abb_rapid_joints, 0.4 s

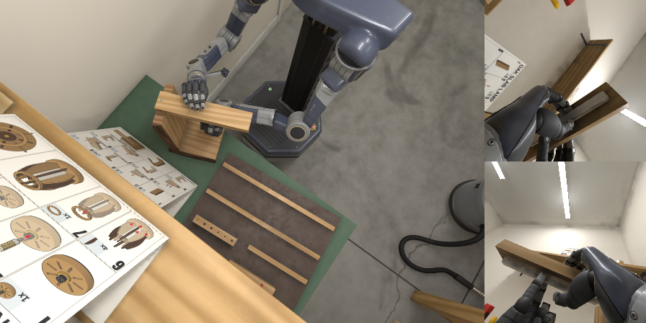R joints 33 23 -47 101 138 -30 -102, 524 -16 1182, 62 79 -1, 1 0 100, 54, tips 15 13 125, 20 82 125, 4 82 125, -12 82 121, -27 84 109. L joints -5 39 -62 63 -108 -93 -85, 510 27 1160, 1 2 100, -86 -51 2, 12, tips 16 -33 125, 24 -60 125, 7 -60 125, -11 -43 56, -22 -42 51. Torso joints 584. Base. Camera 714 353 2103, -17 -17 -97, -71 71 0
T_ROB_R: MoveAbsJ [33.4,23.2,-46.9,100.7,138.0,-29.6,-102.0], vmax, fine, tool0;
T_ROB_R: g_MoveTo 54.4;
T_ROB_R: Set_thumb [14.7,12.5,124.6];
T_ROB_R: Set_index [20.4,81.9,125.2];
T_ROB_R: Set_middle [3.9,81.9,125.1];
T_ROB_R: Set_ring [-12.3,81.6,121.4];
T_ROB_R: Set_little [-27.1,83.5,109.1];
T_ROB_L: MoveAbsJ [-5.1,39.3,-62.2,63.3,-107.5,-93.3,-84.8], vmax, fine, tool0;
T_ROB_L: g_MoveTo 11.8;
T_ROB_L: Set_thumb [15.6,-33.3,124.6];
T_ROB_L: Set_index [23.9,-59.8,125.5];
T_ROB_L: Set_middle [6.5,-60.4,124.7];
T_ROB_L: Set_ring [-10.6,-42.7,56.0];
T_ROB_L: Set_little [-22.2,-42.3,51.0];
Set_torso [584.2];
Set_base [0.0,0.0,0.0];

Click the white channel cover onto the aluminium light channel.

T_ROB_R: MoveAbsJ [31.8,23.7,-46.0,99.9,138.7,-29.1,-103.1], vmax, fine, tool0;
T_ROB_R: g_MoveTo 52.6;
T_ROB_R: Set_thumb [14.7,15.0,124.7];
T_ROB_R: Set_index [20.9,79.3,125.2];
T_ROB_R: Set_middle [3.9,79.3,125.0];
T_ROB_R: Set_ring [-12.3,79.2,121.4];
T_ROB_R: Set_little [-27.1,81.1,109.0];
T_ROB_L: MoveAbsJ [-5.1,39.3,-62.2,63.3,-107.5,-93.3,-84.9], vmax, fine, tool0;
T_ROB_L: g_MoveTo 0.0;
T_ROB_L: Set_thumb [17.4,-54.6,117.3];
T_ROB_L: Set_index [21.6,-47.1,120.7];
T_ROB_L: Set_middle [5.4,-50.9,120.6];
T_ROB_L: Set_ring [-10.8,-42.9,55.7];
T_ROB_L: Set_little [-21.6,-41.4,51.6];
Set_base [0.1,0.0,0.0];
